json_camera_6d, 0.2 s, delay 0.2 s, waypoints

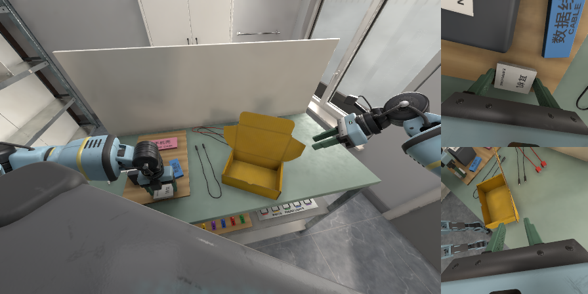R 340 -17 518, -59 36 73, 46 -59 66, 39. L -230 174 595, -2 71 71, 98 -12 15, 81. Base. Camera 1425, 0 -70 -71
{"right": {"position": [0.340, -0.017, 0.518], "rotation": [-0.666, -0.724, -0.181, 0.461, -0.589, 0.664], "gripper": 0.039}, "left": {"position": [-0.230, 0.174, 0.595], "rotation": [-0.192, -0.697, 0.691, 0.981, -0.122, 0.150], "gripper": 0.081}, "base": [0.000, 0.000, 0.000]}

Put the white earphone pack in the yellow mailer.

{"right": {"position": [0.339, -0.017, 0.518], "rotation": [-0.660, -0.730, -0.178, 0.469, -0.586, 0.661], "gripper": 0.039}, "left": {"position": [-0.230, 0.174, 0.595], "rotation": [-0.191, -0.698, 0.690, 0.981, -0.121, 0.150], "gripper": 0.072}, "base": [0.000, -0.001, -0.001]}
